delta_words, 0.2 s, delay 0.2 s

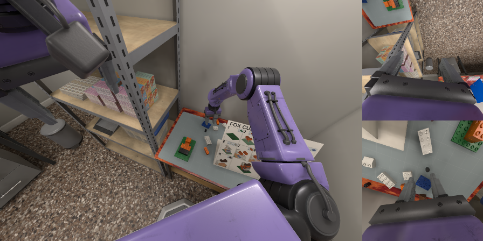R 200 655 513, 1 99 -12, -99 -1 -13, 41. L -168 136 159, -22 96 20, -69 -1 -73, 94. Base. Camera 756, 0 78 63, 100 0 0

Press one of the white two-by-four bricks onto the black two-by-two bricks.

R right 121 down 23 away 24 tipaway 6 ccw 22 tipleft 1 L near 1 tipaway 0 B500500500
